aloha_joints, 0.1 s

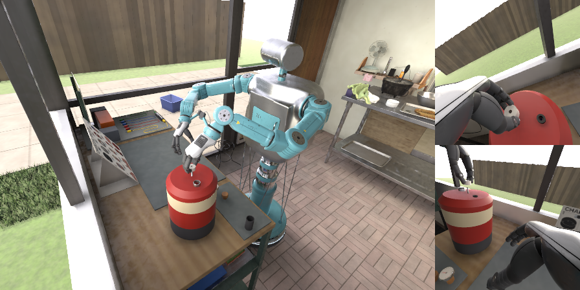R joints 76 44 -75 96 72 -44 53, 559 -101 222, -10 54 -84, 98 18 0, 80, tips 15 -1 125, 21 94 125, 4 94 125. L joints 85 20 -56 69 43 -85 60, 673 151 331, 7 -21 -98, -95 -32 0, 23, tips 15 -27 124, 21 -64 126, 4 -65 125. Torso joints 349. Base. Camera 971 702 832, -50 -67 -55, -82 58 5
[1.491, 0.354, -0.979, 1.208, 0.747, -1.477, 1.046, 0.24, 0.015, -0.027, 0.124, 0.021, -0.064, 0.126, 0.004, -0.065, 0.125, 1.319, 0.774, -1.317, 1.683, 1.253, -0.772, 0.926, 0.83, 0.015, -0.001, 0.125, 0.021, 0.094, 0.125, 0.004, 0.094, 0.125, 0.349, 0.000, 0.000, 0.000]

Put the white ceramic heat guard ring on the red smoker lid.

[1.486, 0.364, -1.006, 1.214, 0.764, -1.455, 1.064, 0.08, 0.016, -0.039, 0.121, 0.020, -0.055, 0.123, 0.004, -0.062, 0.124, 1.319, 0.774, -1.317, 1.684, 1.253, -0.772, 0.926, 0.83, 0.015, -0.001, 0.125, 0.022, 0.094, 0.125, 0.004, 0.094, 0.125, 0.349, 0.000, 0.000, 0.000]
